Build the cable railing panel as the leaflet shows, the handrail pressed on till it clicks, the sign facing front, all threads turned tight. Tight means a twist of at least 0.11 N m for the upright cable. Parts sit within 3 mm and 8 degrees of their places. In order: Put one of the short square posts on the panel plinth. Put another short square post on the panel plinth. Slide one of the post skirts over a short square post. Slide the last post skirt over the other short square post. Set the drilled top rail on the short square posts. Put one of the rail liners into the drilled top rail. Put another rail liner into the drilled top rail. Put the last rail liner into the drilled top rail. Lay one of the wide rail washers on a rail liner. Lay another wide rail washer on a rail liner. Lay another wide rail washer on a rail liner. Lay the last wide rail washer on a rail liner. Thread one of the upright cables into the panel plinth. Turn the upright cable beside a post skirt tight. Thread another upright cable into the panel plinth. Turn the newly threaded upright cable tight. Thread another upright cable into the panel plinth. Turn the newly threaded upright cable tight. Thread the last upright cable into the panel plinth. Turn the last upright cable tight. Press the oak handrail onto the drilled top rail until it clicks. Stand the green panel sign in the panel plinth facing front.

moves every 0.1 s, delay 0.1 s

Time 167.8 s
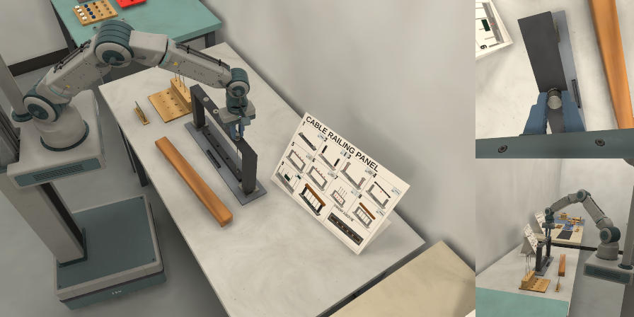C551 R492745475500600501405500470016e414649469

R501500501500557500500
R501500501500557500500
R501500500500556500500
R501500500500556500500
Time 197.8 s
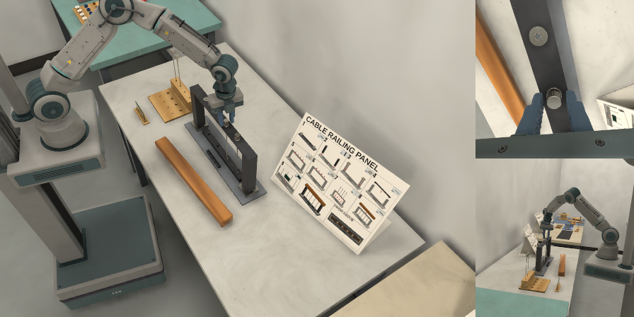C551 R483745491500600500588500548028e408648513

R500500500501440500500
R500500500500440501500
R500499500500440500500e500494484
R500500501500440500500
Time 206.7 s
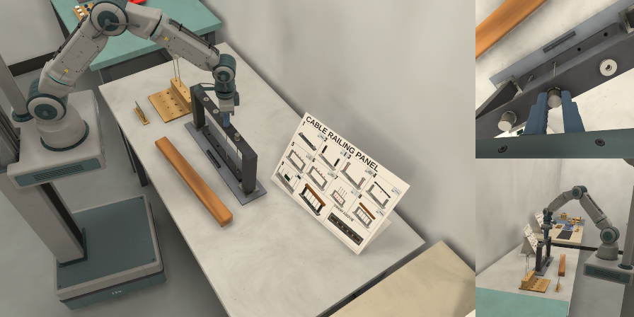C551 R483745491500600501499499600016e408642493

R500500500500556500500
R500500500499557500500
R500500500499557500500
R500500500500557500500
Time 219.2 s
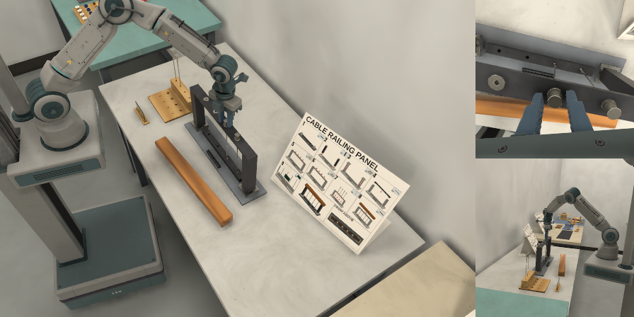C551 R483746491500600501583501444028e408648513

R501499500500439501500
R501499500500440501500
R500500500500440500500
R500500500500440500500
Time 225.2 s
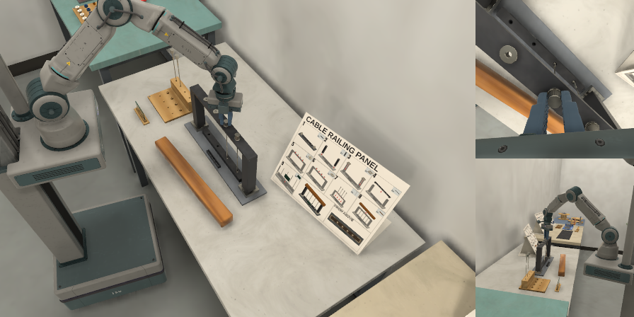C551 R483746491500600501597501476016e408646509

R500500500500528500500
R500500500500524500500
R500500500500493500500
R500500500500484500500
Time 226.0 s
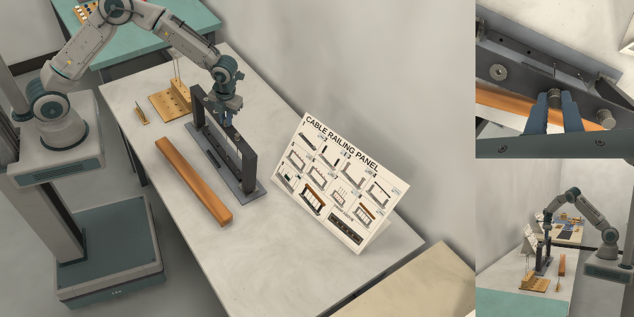C551 R483746491500600501587501451016e408648512

R500499500500510500500
R500499500500513500500
R500499500500513500500
R500499500500509500500
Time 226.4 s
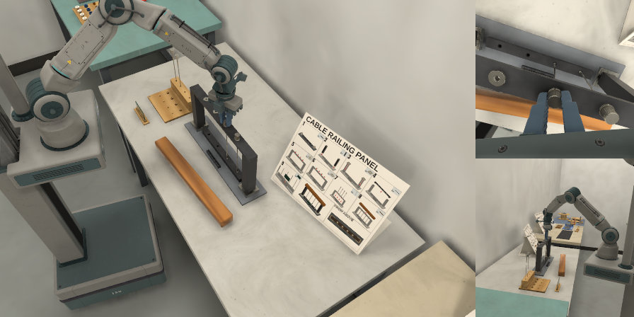C551 R483746491500600501580501440016e408648513

hold
hold
hold
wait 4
R500498499500504500500
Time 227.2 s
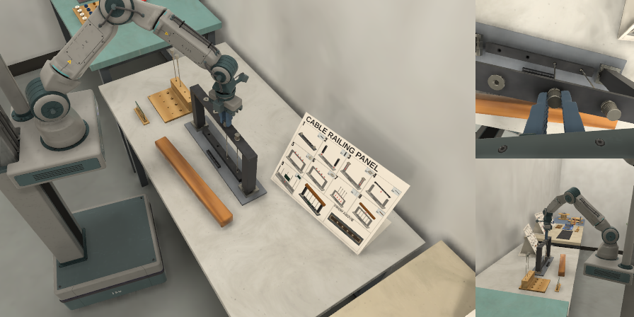C551 R483746491500600501577501436016e408648513

R500498499500507500500
R500498499500508500500
R500498499500508500500
hold
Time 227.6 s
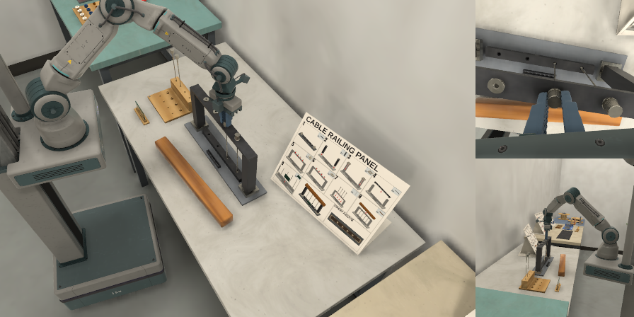C551 R483746491500600501571501430016e408649514

hold
hold
R500498500500501499516
hold
R500498500500501500500
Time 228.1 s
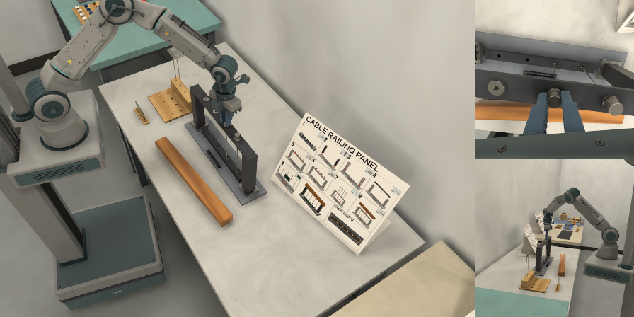C551 R483746491500600501569501428021e408649514

hold
hold
hold
hold
hold
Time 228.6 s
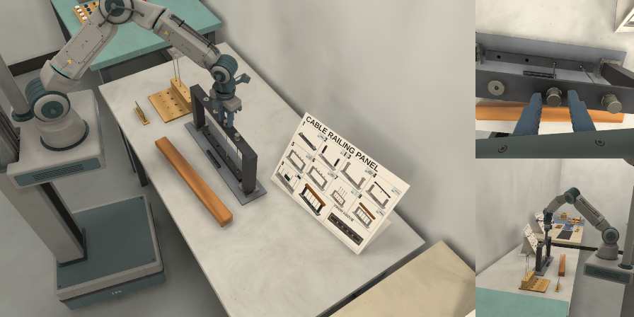C551 R483745491500600501569501427032e408649514

hold
R500501500
hold
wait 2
R499487501
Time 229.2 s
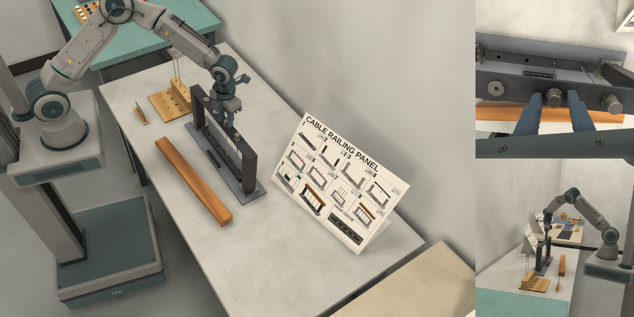C551 R483745491500600501569501427032e408649514

R498473504500496500500
R490463519500483500500
R481463536499468500500
R475469550499458500500
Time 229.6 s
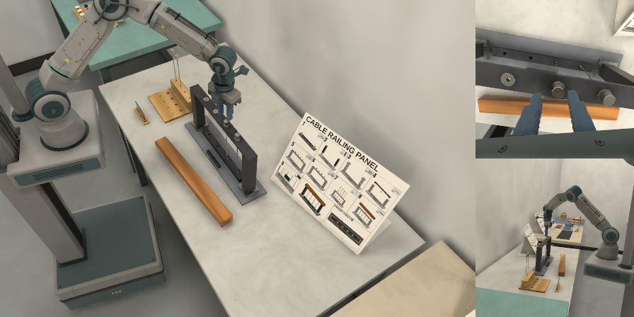C551 R481736494500600501576501435032e403644514

R472478556500453500500
R470491557500451500500
R469500558500451500500
R469506559500451501500
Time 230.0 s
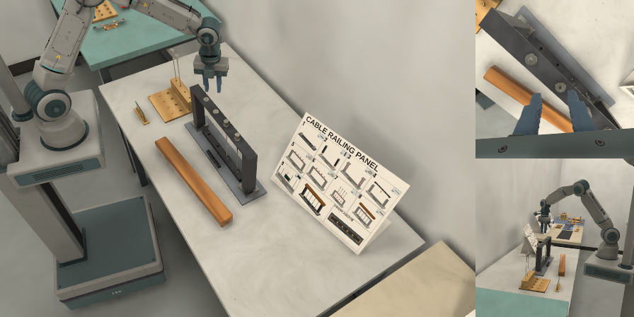C551 R469727516501600501600499494032e389634515

R469509559500451501500
R470510559500452500500
R469511559500452500503
R469510559500451501500
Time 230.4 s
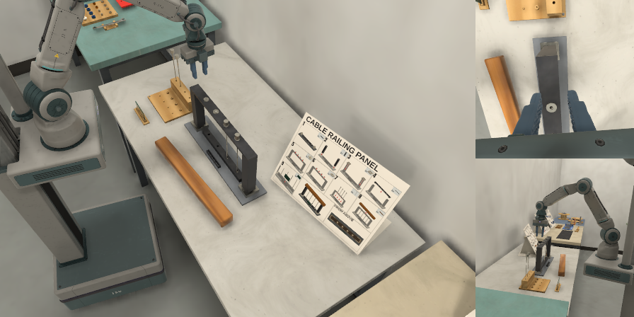C551 R456730540500600500579499561032e382631518

R469510559500451501500
R469510559500451500500
R469511558500451500500
R469512557500452501500
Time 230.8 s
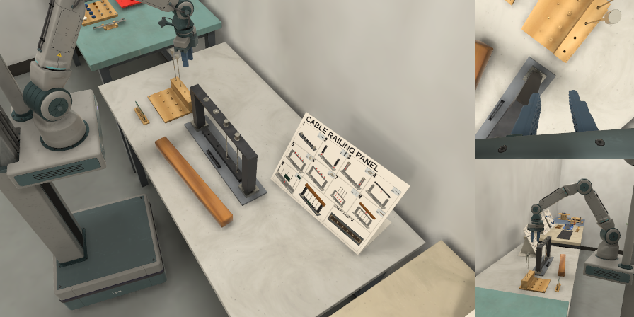C551 R443735565500600500520500598035e379632523

R471512553500456501500e499512521
R476511543500465500500
R482508531501475500500
R491503515501486500500
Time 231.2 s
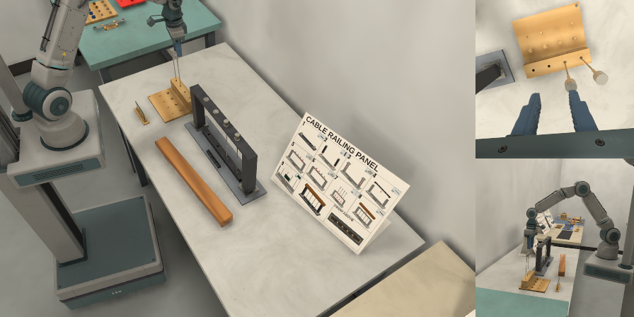C551 R431739586500600499459500591035e379637531

R498501504
hold
hold
R501508499501501501497
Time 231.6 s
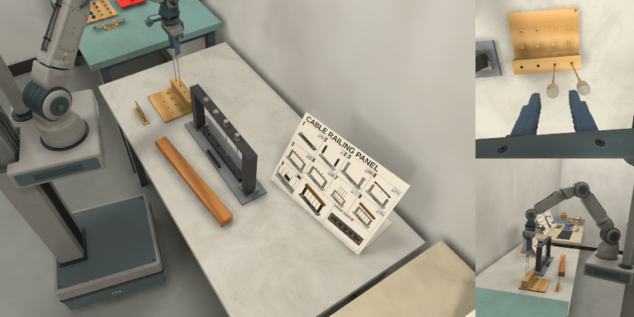C551 R428740590500600500447500585035e379638533

R503515498501501502495
R503519499
R501517500
R499511499
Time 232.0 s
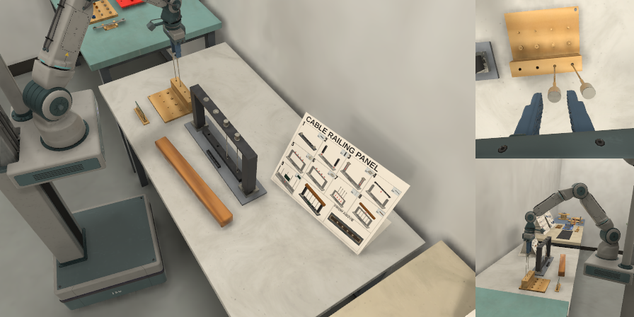C551 R429745590498600501448498586030e382640534

hold
hold
R500500500500500500477
R500500500
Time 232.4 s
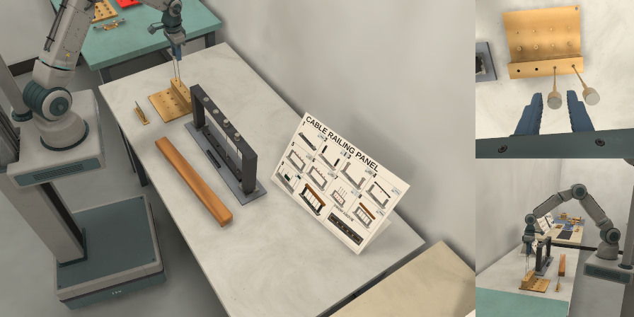C551 R429748590498600501448498586030e382641535

hold
hold
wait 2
R501486500
R501470500
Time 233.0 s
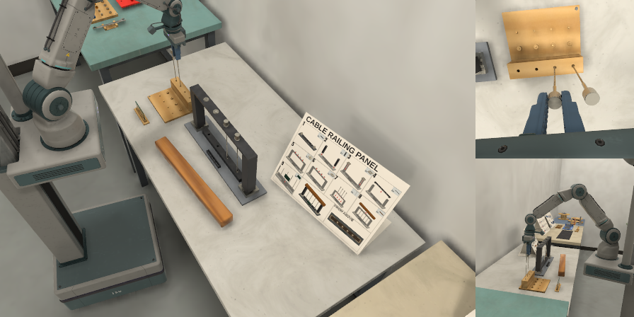C551 R429748590498600501448498586016e382641535

R501452499
R502442497500497500500
R508438487500484500500
R514441476500470500500
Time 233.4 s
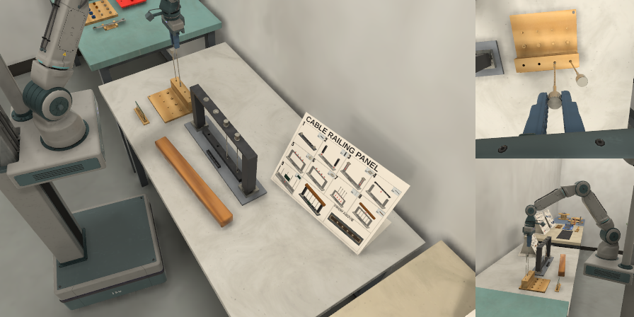C551 R429731589498600501447498585016e379635529

R520445466500460500500
R522450460500454499500
R524455456499450499500
R525460452499449500500
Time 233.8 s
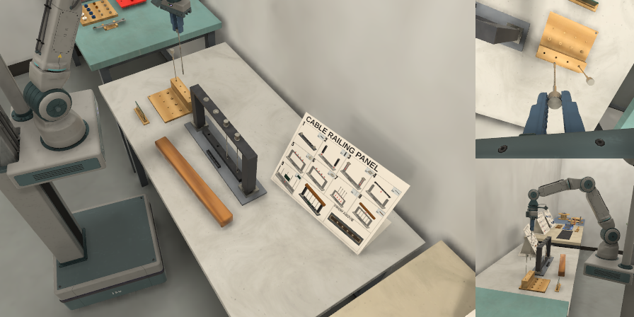C551 R437708577498600501411498546016e378628516

R527466449499449500500
R527471446500449500500
R526476443500449499500
R526481440500450499500
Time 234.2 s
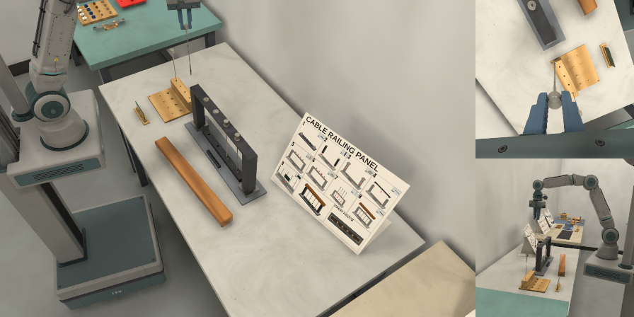C551 R448693556499600500403499474016e379625504

R527489439500450500500
R528495440500450500500
R530503441500450500500e511503482
R529508445500452500500
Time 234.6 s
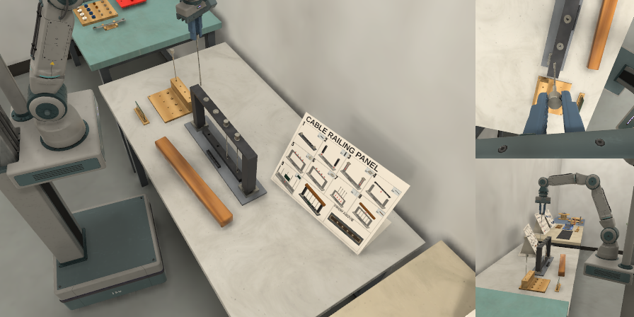C551 R459688531499600500444500417016e381624494

R524509456500461500500
R517508469500472500500
R509504484500484499500
R503501495
